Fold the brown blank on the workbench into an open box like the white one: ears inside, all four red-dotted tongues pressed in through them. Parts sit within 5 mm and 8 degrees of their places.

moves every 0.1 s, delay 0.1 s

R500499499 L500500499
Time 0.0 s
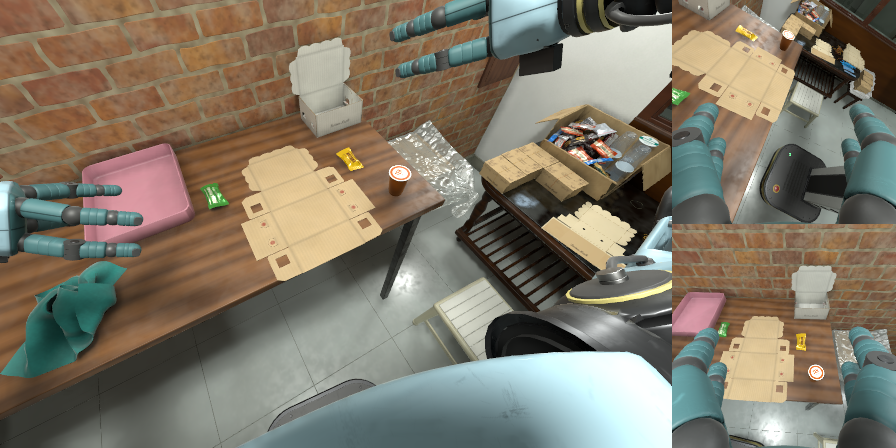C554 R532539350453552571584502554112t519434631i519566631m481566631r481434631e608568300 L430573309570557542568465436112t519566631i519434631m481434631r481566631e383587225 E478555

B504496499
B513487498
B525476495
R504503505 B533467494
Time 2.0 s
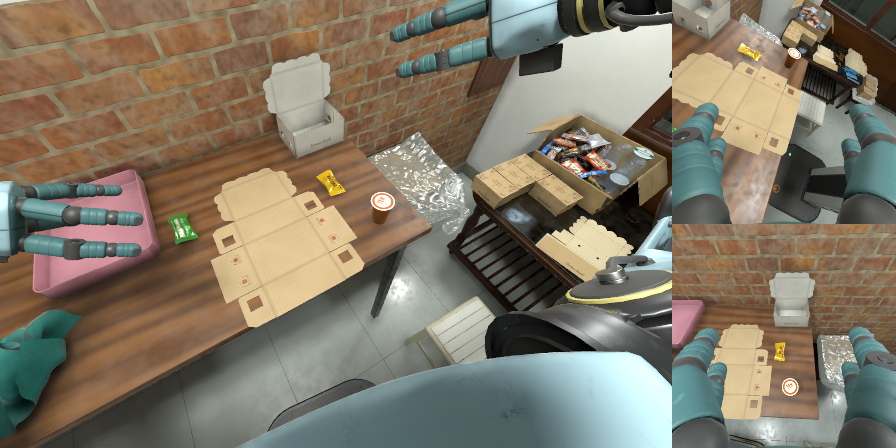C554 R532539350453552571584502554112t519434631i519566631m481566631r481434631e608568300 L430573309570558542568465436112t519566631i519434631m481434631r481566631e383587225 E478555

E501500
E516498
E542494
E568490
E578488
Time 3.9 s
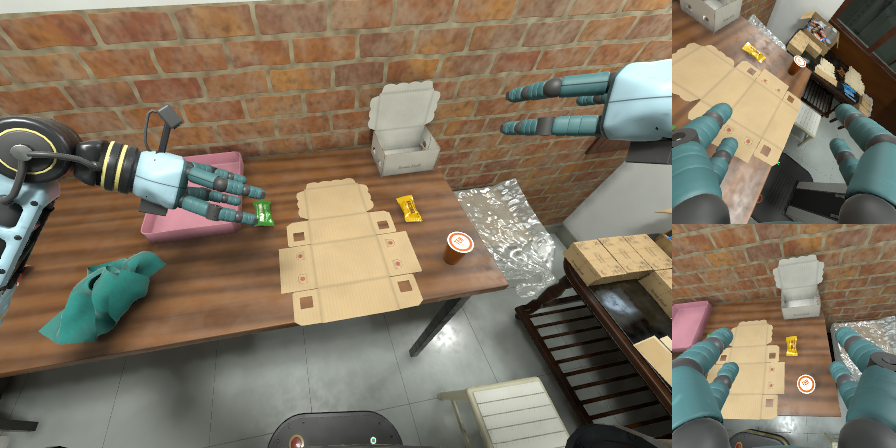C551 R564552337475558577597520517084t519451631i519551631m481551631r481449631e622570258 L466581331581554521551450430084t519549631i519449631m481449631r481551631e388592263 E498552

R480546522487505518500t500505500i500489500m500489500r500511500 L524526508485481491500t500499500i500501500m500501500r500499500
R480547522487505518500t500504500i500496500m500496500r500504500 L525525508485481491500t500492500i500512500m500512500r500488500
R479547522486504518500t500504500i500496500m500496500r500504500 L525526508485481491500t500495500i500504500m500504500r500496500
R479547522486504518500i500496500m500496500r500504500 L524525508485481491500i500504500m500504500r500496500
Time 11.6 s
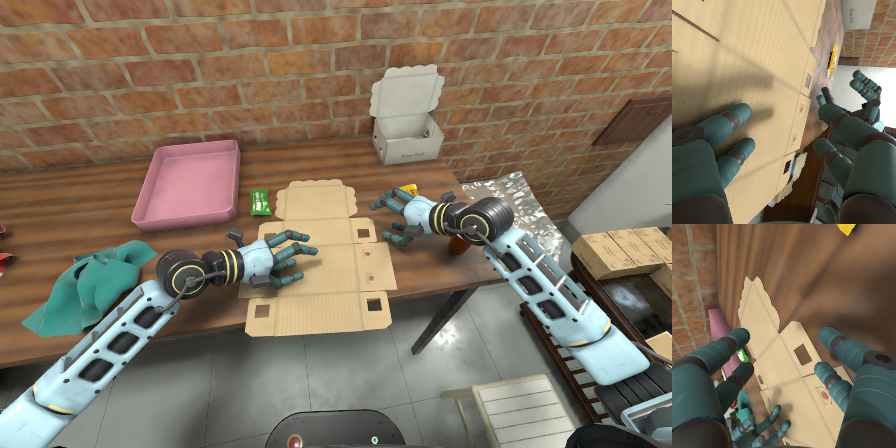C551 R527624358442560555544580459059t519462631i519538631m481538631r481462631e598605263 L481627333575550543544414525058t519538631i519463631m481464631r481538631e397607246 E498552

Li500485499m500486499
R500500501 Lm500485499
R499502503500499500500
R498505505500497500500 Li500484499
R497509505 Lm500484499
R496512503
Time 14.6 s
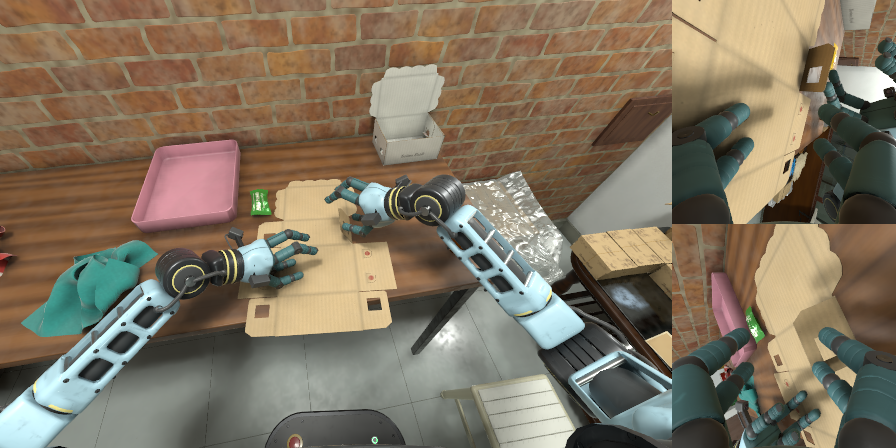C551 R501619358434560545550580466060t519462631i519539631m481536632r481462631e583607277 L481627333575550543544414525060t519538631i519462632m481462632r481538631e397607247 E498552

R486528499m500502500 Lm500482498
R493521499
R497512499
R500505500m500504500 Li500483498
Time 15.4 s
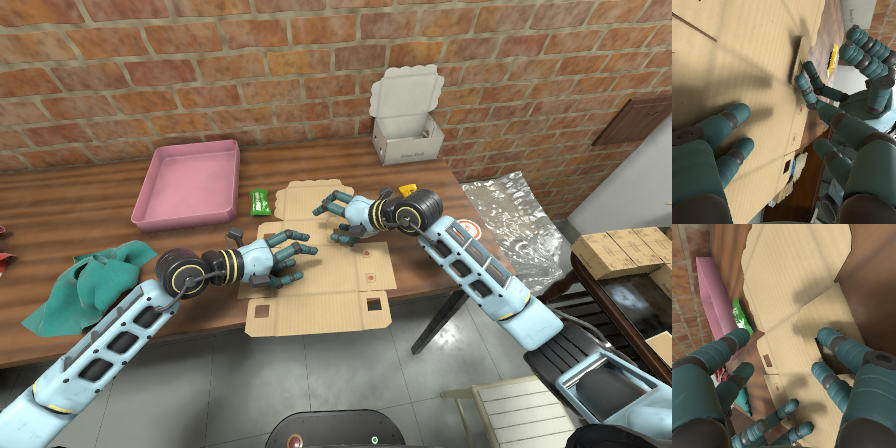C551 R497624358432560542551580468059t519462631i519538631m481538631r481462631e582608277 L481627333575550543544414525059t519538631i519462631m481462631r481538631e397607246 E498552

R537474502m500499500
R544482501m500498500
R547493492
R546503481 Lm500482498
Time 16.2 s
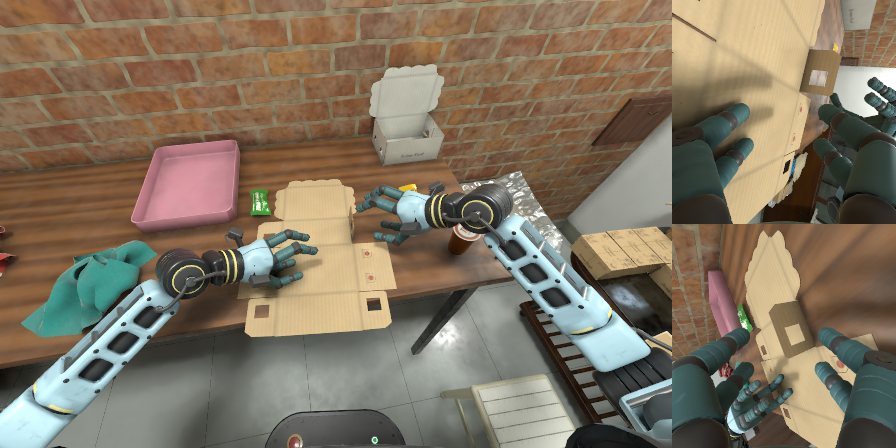C551 R522618349432560542551580468059t519462631i519538631m481538631r481462631e602602262 L481627333575550543544414525060t519538631i519462631m481462631r481538631e397607246 E498552

R529520457e528484450
R525521458
R516520469
R506518482 Li500484499
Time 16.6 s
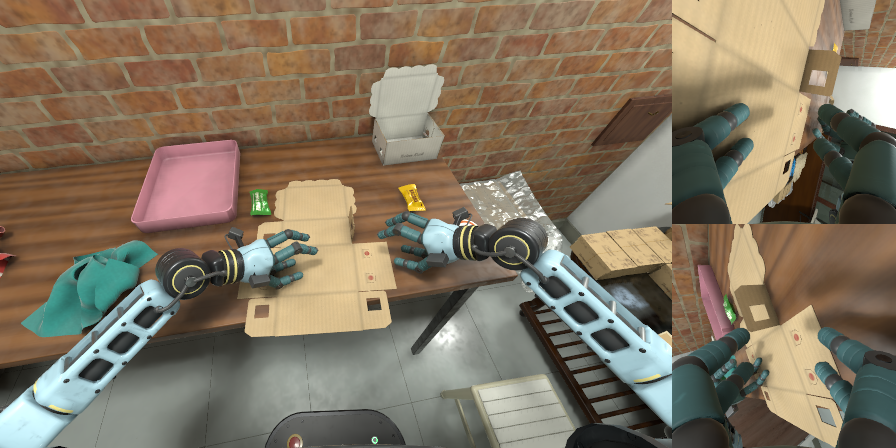C551 R532624336432560542551580468059t519462631i519538631m481538631r481462631e610597247 L480627333575550544544414525060t519538631i519462631m481462631r481538631e397607247 E498552

R499514493
R496510498
R494506500
R493503500 Lm500482499
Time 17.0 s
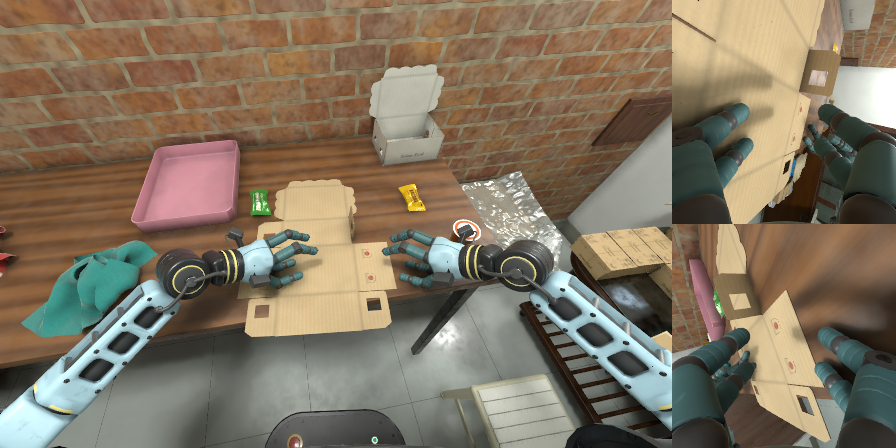C551 R532628333432560542551580468058t519462631i519537631m481537631r481462631e610597245 L480627333575550544544414525060t519538631i519462631m481462631r481538631e397607247 E498552

R492502500
R492502500
R494501500i500503501m500503501
R496499501
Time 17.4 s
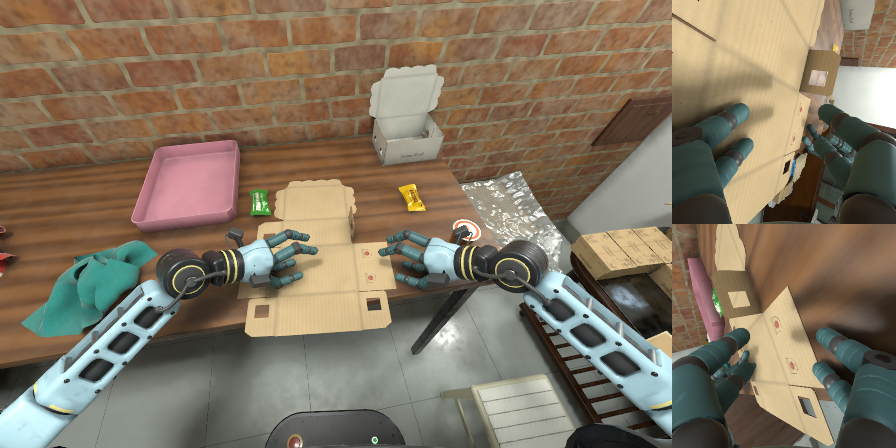C551 R530628333432560542551580468058t519462631i519536631m481536631r481462631e609598246 L480627333575550544544414525060t519538631i519461631m481462631r481538631e397607247 E498552

R496494500m500503501 Li500485499
R495489500i500503500m500503500
R493482500i500501500m500502500
R492477500m500499500
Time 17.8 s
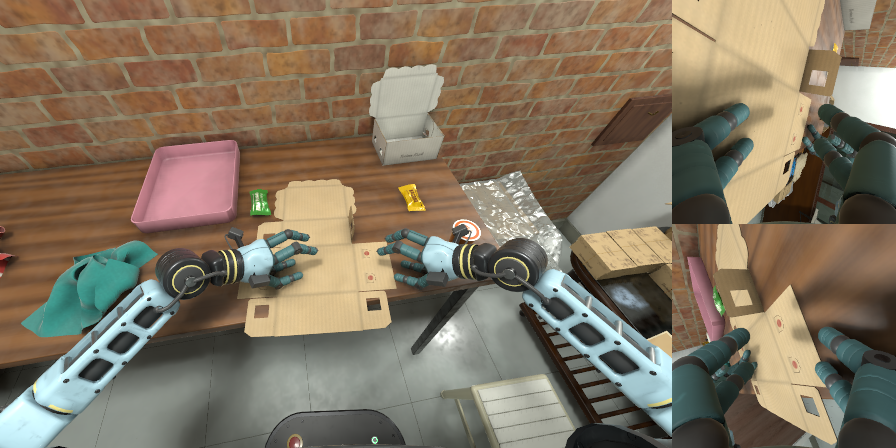C551 R530626333432560542551580468060t519462631i519539632m481540631r481462631e609598247 L480627333575550543544414525060t519538631i519462631m481462631r481538631e397607247 E498552

R489475500i500499500
R484473499
R478473499m500496500
R471474498m500494500
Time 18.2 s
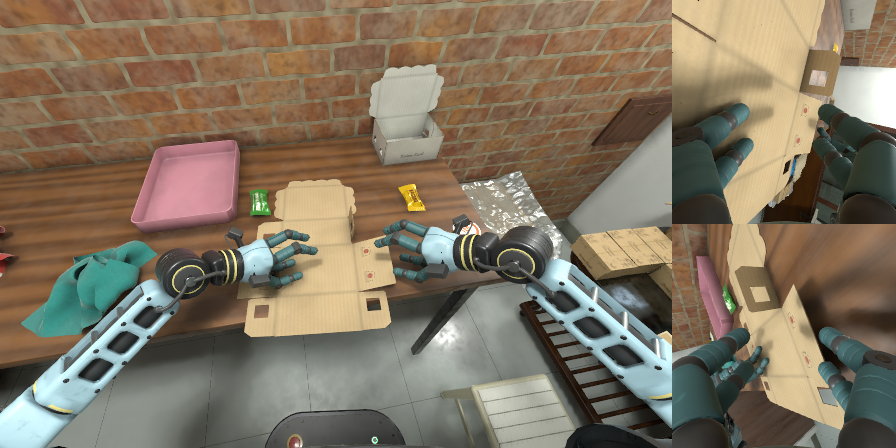C551 R527618333432561542552580469060t519462631i519539632m481542631r481462631e609598251 L480627333575551543544414525060t519538631i519462631m481462631r481538631e397607247 E498552

R464479498m500494500 Li500485500
R459484498
R457492499
R459498499m500502501
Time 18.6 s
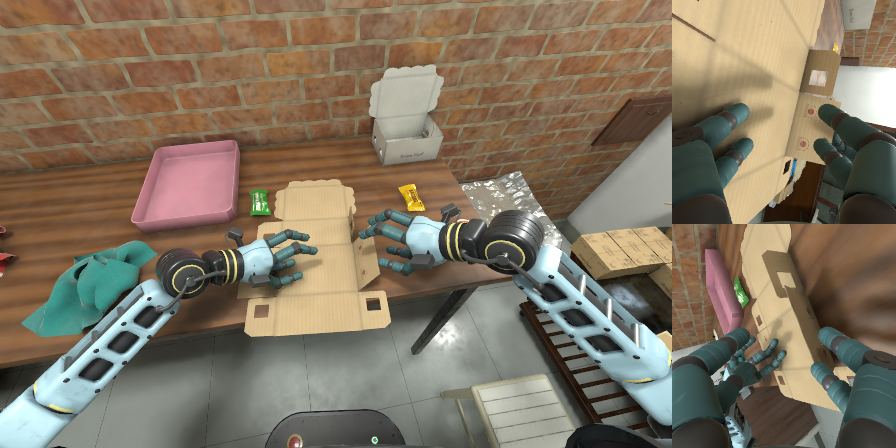C551 R516611332432561542552579468060t519462631i519539632m481535631r481462631e603603258 L480627333575550543544414525060t519538631i519462631m481462631r481538631e397607247 E498552

R466502499 Lm500482499
R475505499m500502501
Li500485499
R498502500
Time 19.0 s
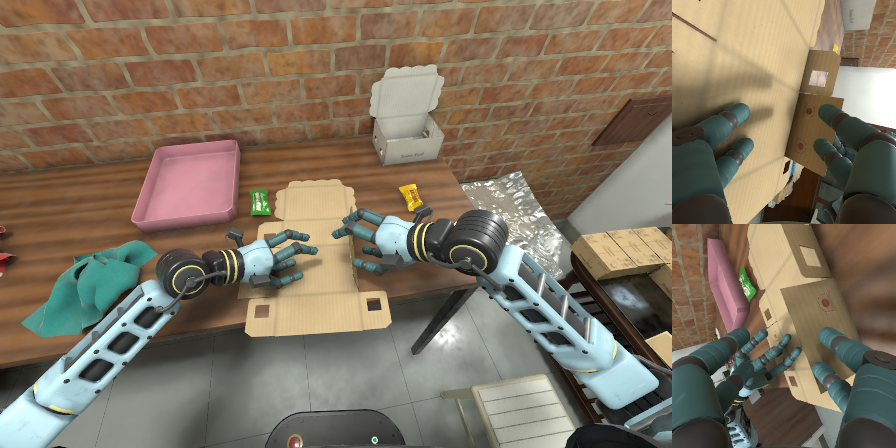C551 R506612331432560542551580468060t519462631i519539632m481537631r481462631e596607262 L481627333575550544544414525060t519538631i519462631m481462631r481538631e397607246 E498552

R519499501m500501500
R539497503
R549496503e535476478
R548496503e532476478
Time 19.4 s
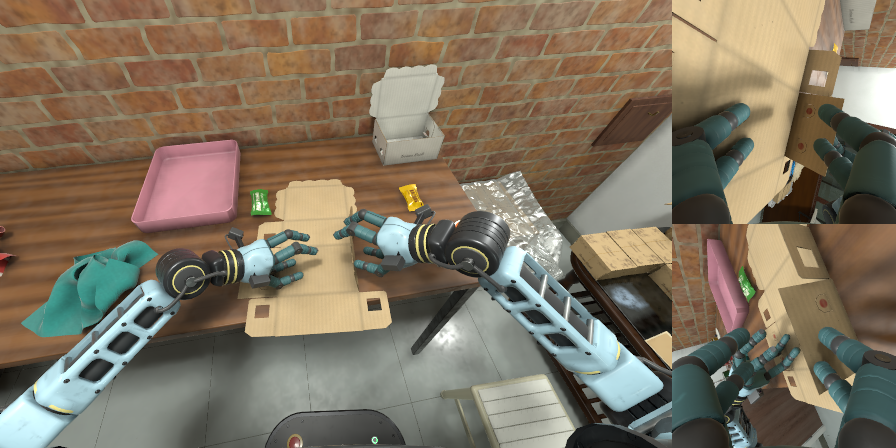C551 R512611332432560542551580468060t519462631i519539632m481538632r481462631e603602258 L481627333575550543544414525059t519538631i519462631m481462631r481538631e397607246 E498552

R535497503
R522498502
hold
hold
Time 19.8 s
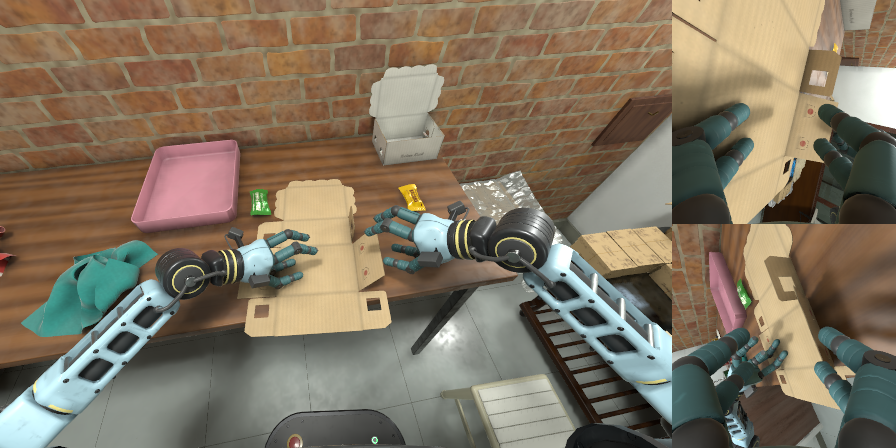C551 R524610332432560542551580468060t519462631i519539632m481538632r481462631e609598253 L480627333575550543544414525060t519538631i519462631m481462631r481538631e397607247 E498552

hold
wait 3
R500501501
R500501502
hold
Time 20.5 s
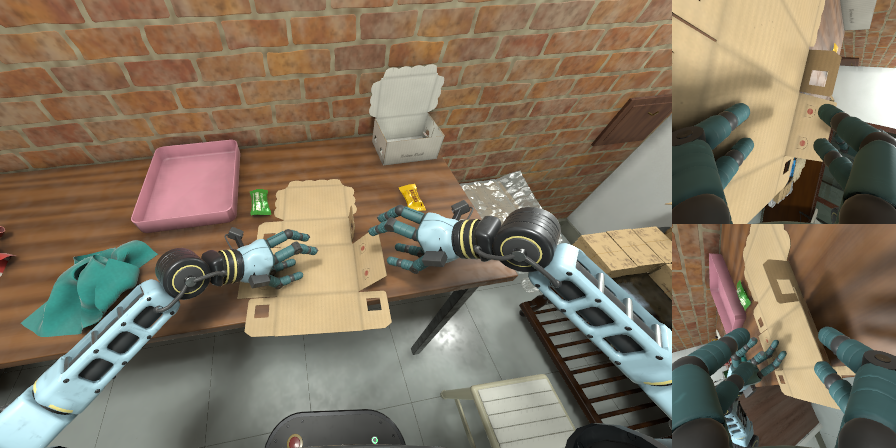C551 R524610332432560542551580468060t519462631i519539632m481538632r481462631e609597253 L480627333575550543544414525060t519538631i519462631m481462631r481538631e397607247 E498552

R499501501
hold
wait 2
R511507484500492500500
R521514468500483500500
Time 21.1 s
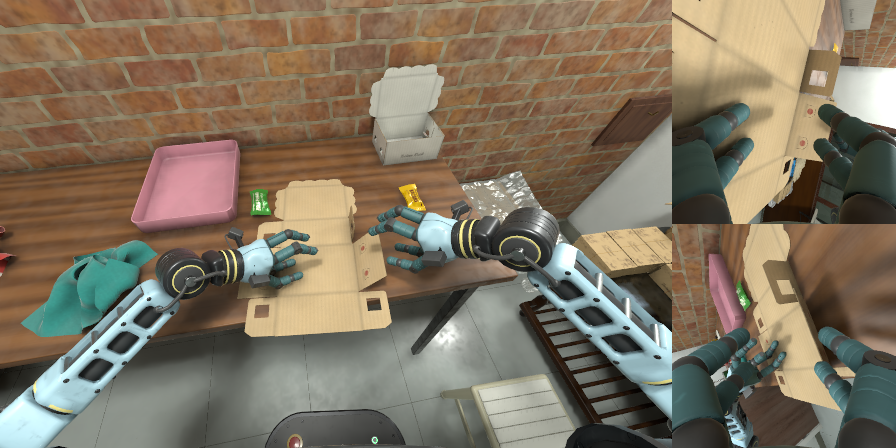C551 R524611332432560542551580468060t519462631i519539632m481538632r481462631e610597253 L480627333575550543544414525060t519538631i519462631m481462631r481538631e397607247 E498552

R519521455500477500500e523473466 Lm500481499
R509525452500474500500e513483473
R495532457500473500500
R488536465500474500500
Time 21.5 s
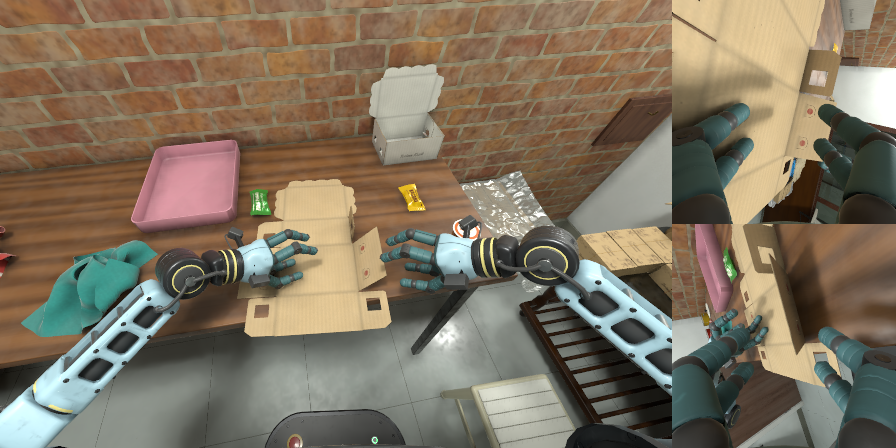C551 R529617319424560525557580482060t519462631i519539632m481538632r481462631e615590243 L480627333575550543544414525060t519538631i519462631m481462631r481538631e397607247 E498552

R488533477500481500500
R491526488
R494517496
R495510499
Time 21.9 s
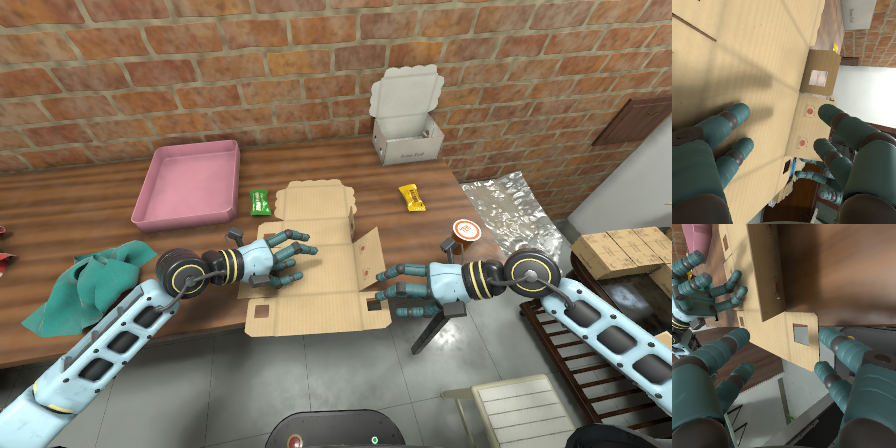C551 R525627311420560510559580494060t519462631i519539632m481538632r481462631e613594244 L480627333575550543544414525060t519538631i519462631m481462631r481538631e397607247 E498552

R495505500
R493503500i500502500 Li500486499
R492502500499500500500
R493501500i500505500
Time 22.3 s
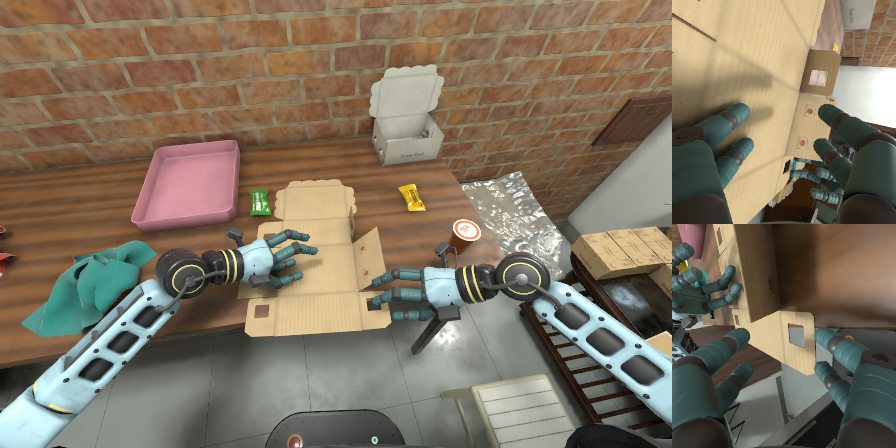C551 R524629311421560509560580494056t519462631i519534631m481538632r481462631e612595244 L480627333575550543544414525060t519538631i519462631m481462631r481538631e397607247 E498552

R495500500m500500499 Lm500481498
R496498500i500506500
R496495500i500506500
R496491500i500506500m500498500
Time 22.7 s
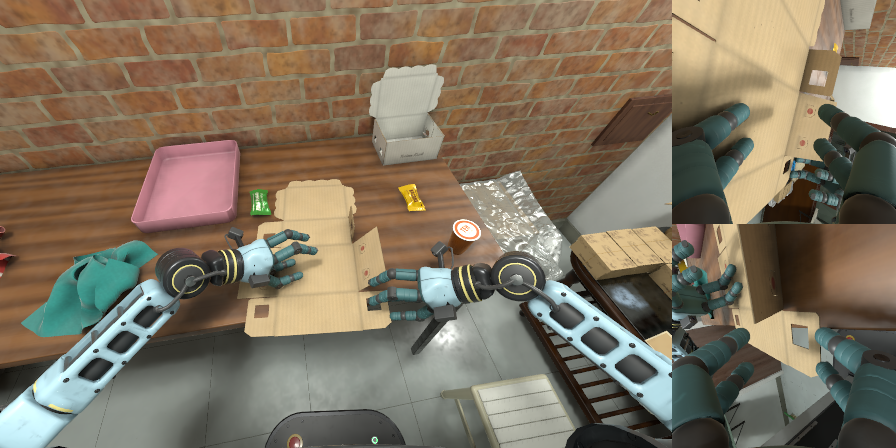C551 R522628311421560509560580494058t519462631i519536631m481540631r481462631e612595245 L480627333575550543544414525060t519538631i519462631m481462631r481538631e397607247 E498552

R495486500i500505500m500497500
R493482500i500500501
R489480500i500498500m500496500
R485479500i500497500m500495501
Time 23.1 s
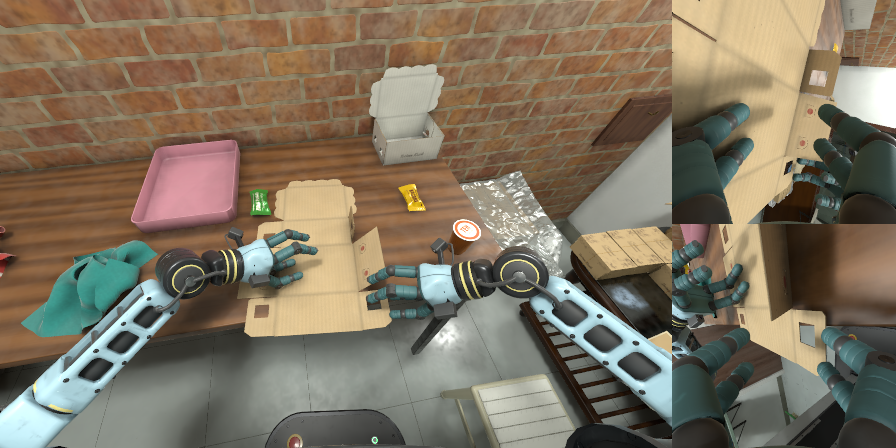C551 R521624310421561509560580494062t519462631i519541631m481541631r481462631e612594247 L480627333575550543544414525060t519538631i519462631m481462631r481538631e397607247 E498552

R480480499m500493501
R476483499m500491501
R472486499m500489501
R468491500m500490501
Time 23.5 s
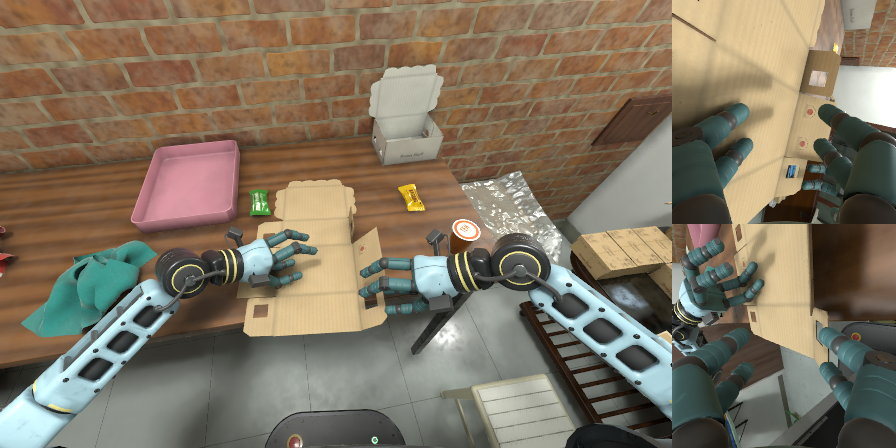C551 R516617310422561508561579494060t519462631i519538631m481538630r481462631e610596252 L480627334575551543544414525060t519538631i519461631m481461631r481538631e396607247 E498552

R465497500 Li500487499
R464502499m500502501 Lm500482499
R465509498m500503500
R468517497m500504500
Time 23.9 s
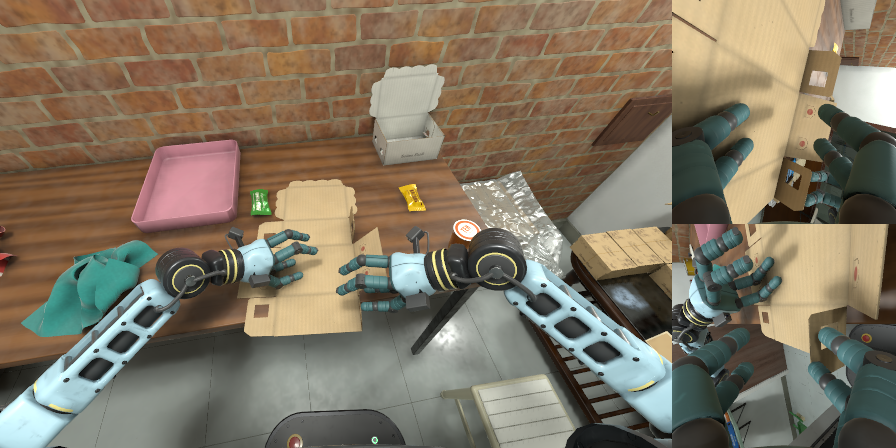C551 R506616310421560509560580493060t519462631i519538631m481532631r481462631e603603256 L481627333575550543544414525060t519538631i519462631m481462631r481538631e397607247 E498552

R473525498m500504500
R479530499m500504500
R486527499m500504500
R493521500
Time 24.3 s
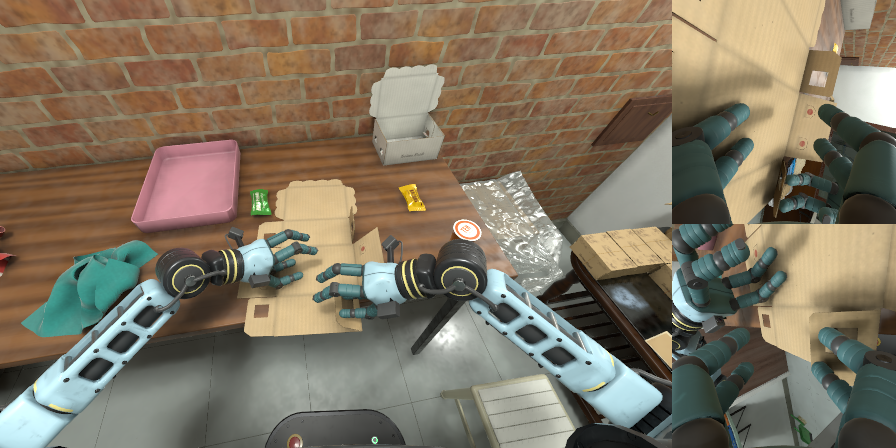C551 R497624309420560509560580493060t519462631i519538631m481536631r481462631e598607256 L481627333575550543544414525060t519538631i519462631m481462631r481538631e397607247 E498552

R498512500m500503500
R500506500 Li500487500
R501493500m500507501
R505481501i500505501m500509501
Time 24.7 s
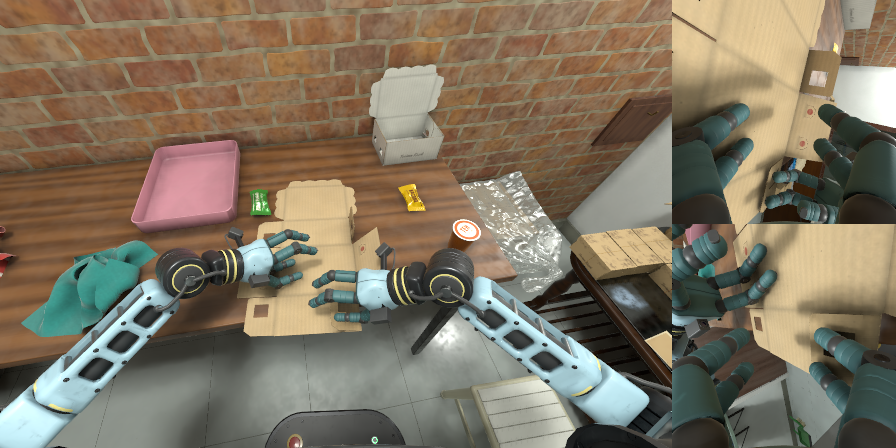C551 R496627309421560509560580494055t519462631i519534631m481532631r481462631e597608256 L480627334575550543544414525060t519538631i519462631m481462631r481538631e397607247 E498552

R515471501i500505501m500510500e511492502
R526468502i500502500m500503500e518486499 Li500486500
R536474502m500499500
R541480505500499499500t500506500i500494500m500494500r500506500 L501505500m500481499
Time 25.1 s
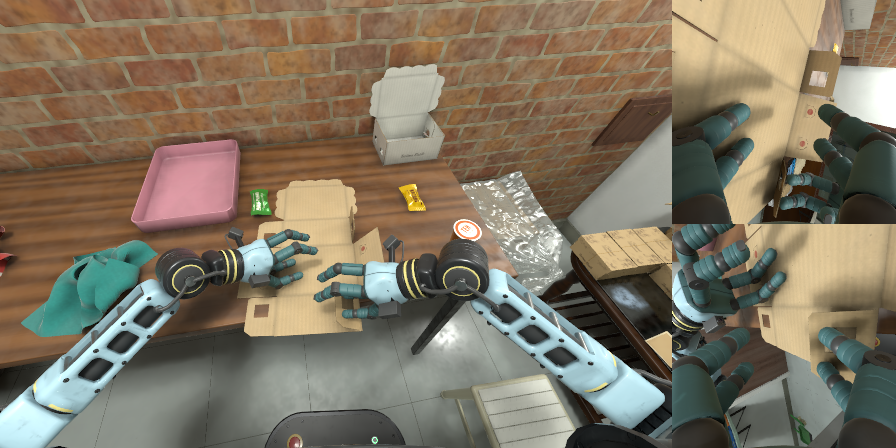C551 R502618309421560509560580493060t519462631i519539631m481541631r481462631e603604256 L481627333575550543544414525059t519538631i519462631m481462631r481538631e397607247 E498552

R534481514499496495500t500512500i500488500m500488500r500512500 L501502500
R520478525499492490500t500512500i500488500m500488500r500512500 L501498500
R495479536499490487500t500505500i500489500m500488500r500510500 L501489499
R473484543500489486500t500505500i500494500m500495500 L497481500499499500500i500489499
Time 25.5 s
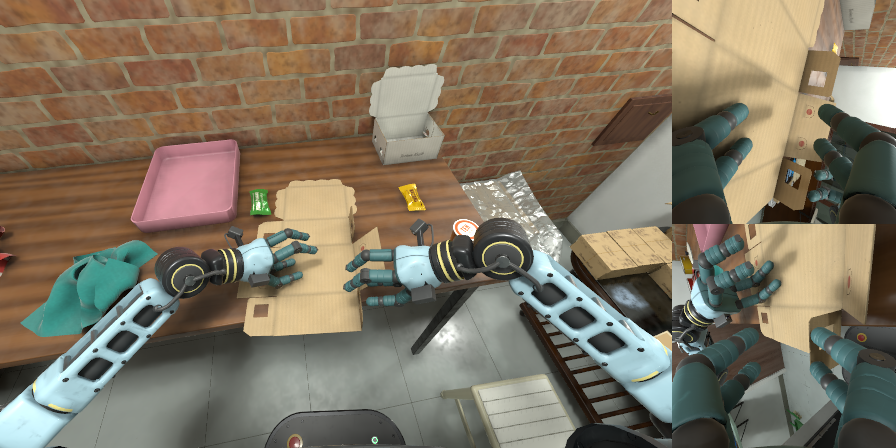C551 R511612314424565505565576496039t519473631i519529631m481530631r481472631e605599264 L481626333575550543544414525063t519538631i519459632m481459632r481538631e397607247 E498552

R457491544500489486500i500496500m500495500 L481474506499495501500i500492499m500487499
R451499543501490485500t500505499i500494498m500494498r500506498 L465471514499490502500i500504500m500496499
R451512539502490484500t500501500i500499500m500499500r500501500 L453476521498486503500i500510500m500512500
R455526535502490484500m500499500 L449483526498485503500i500511500m500515500
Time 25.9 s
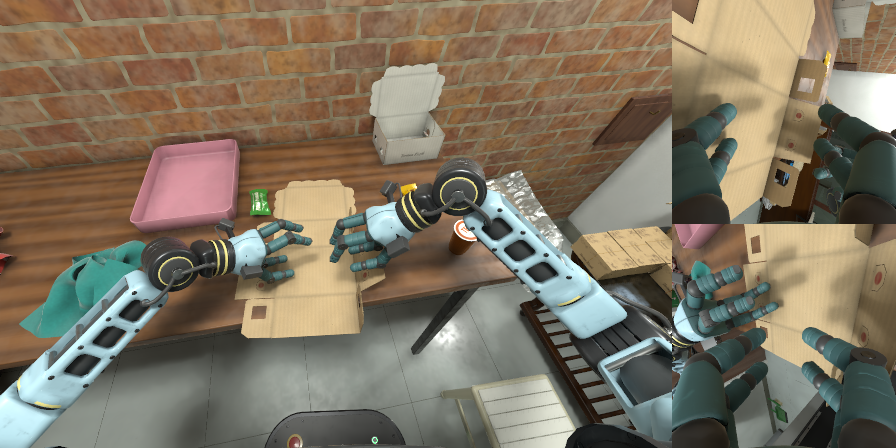C551 R500610327435576496576565504028t519478631i519522631m481523631r481478631e587597286 L474619335571552547543415529069t519538631i519452631m481446630r481538631e393603247 E498552

R465541528502492487500 L450493530497485504500m500513500e493492503
R475548521502495491500 L451502532497486504500
R486538512 L456512533496487504500
R494523505 L461518532496488504500
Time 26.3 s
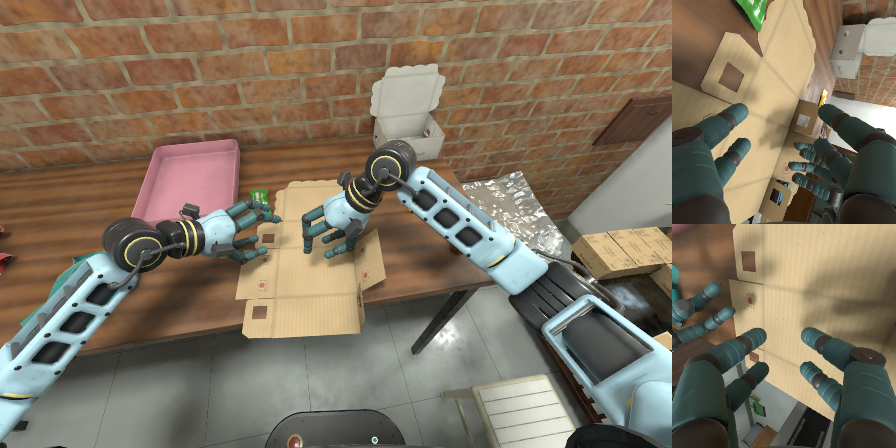C551 R489622337447584491584554512030t519477631i519523631m481523631r481477631e574596294 L458617345561557556541418539060t519538631i519461631m481460631r481538631e391601248 E498552

L472517525497491503500
L482512516499494503500
L492506507
L497502502
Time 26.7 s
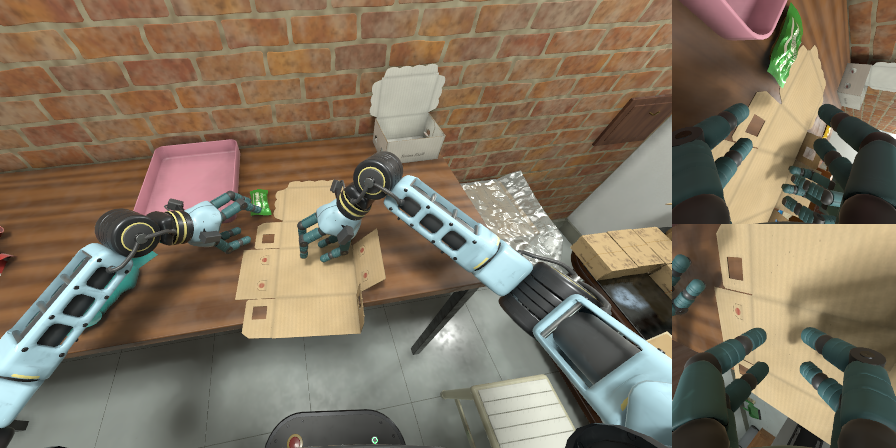C551 R488626338448585492584553512030t519477631i519523631m481523631r481477631e574596294 L448622354553560559540420545060t519538631i519461631m481461631r481538631e392601250 E498552

hold
R501500499
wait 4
R502499498 L502500499
hold
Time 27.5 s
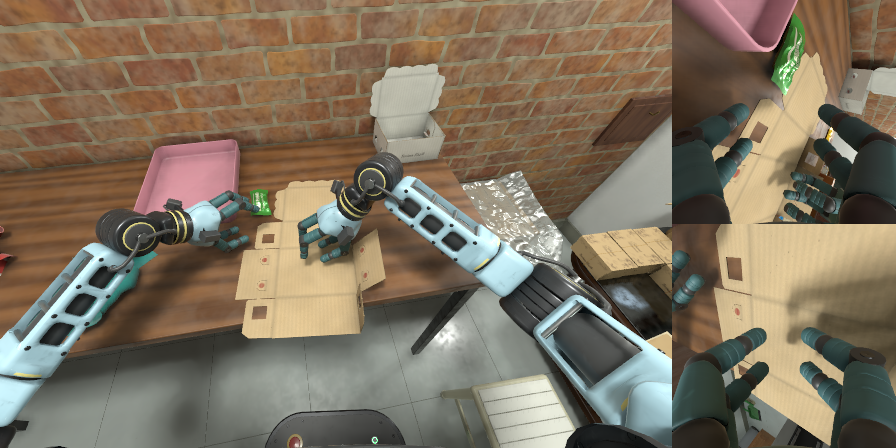C551 R488626337448585492584553512030t519477631i519523631m481523631r481477631e574597294 L448623354553560560540420545060t519538631i519461631m481461631r481538631e392601250 E498552

hold
hold
L501499499
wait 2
R499507498 L499505499
R497515497500501500500 L498510499500501500500
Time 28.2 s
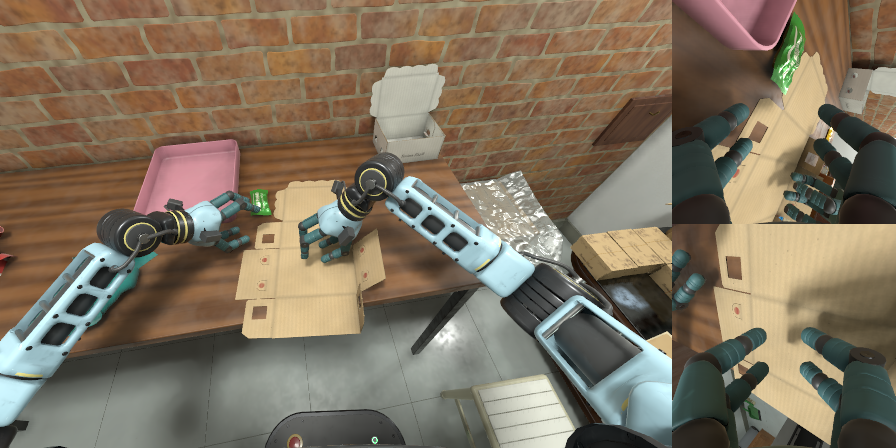C551 R488626337448585492584553512030t519477631i519523631m481523631r481477631e574597293 L449623354553560560540420545060t519538631i519461631m481461631r481538631e392601250 E498552

R497519497e496509494 L499514499
R499517497 L501515499
R500512498 L504512499
R501508499 L505509499
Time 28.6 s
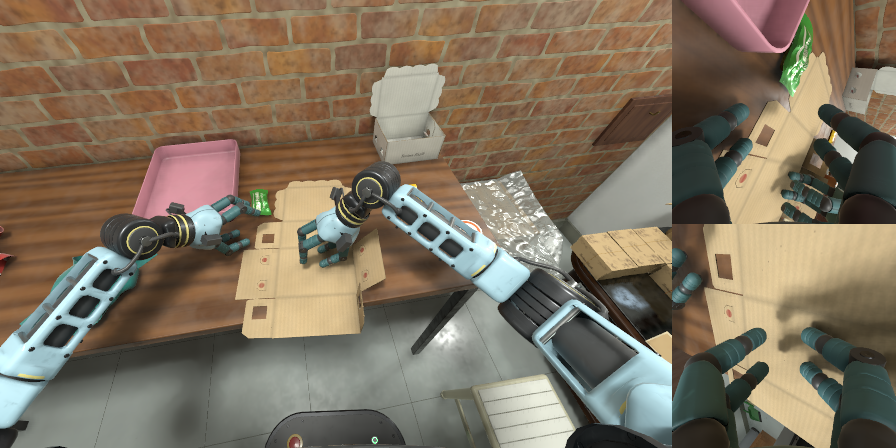C551 R487631337448585492584553512029t519477631i519522631m481523631r481477631e573599292 L448627354553560559540420545060t519538631i519461631m481461631r481538631e393602250 E498552

L506504500
R500505499 L506503500
Ri500504501m500504501 L507502500m500499501
Ri500505501m500505502 L507501500
